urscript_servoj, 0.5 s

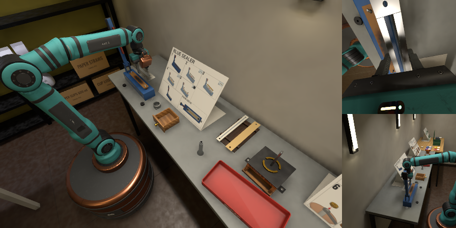R joints 6 -13 113 0 80 102, 517 -44 133, -1 0 -100, 95 -31 -1, 47. Base. Camera -87 -796 710, 50 46 -74, 60 -80 -9
servoj([0.0978, -0.2255, 1.9730, 0.0015, 1.3989, 1.7858])
rq_move(145)
set_base([0.000, 0.000, 0.0000])

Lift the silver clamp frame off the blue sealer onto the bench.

servoj([0.0087, -0.0573, 1.9548, -0.0008, 1.2453, 1.8758])
rq_move(168)
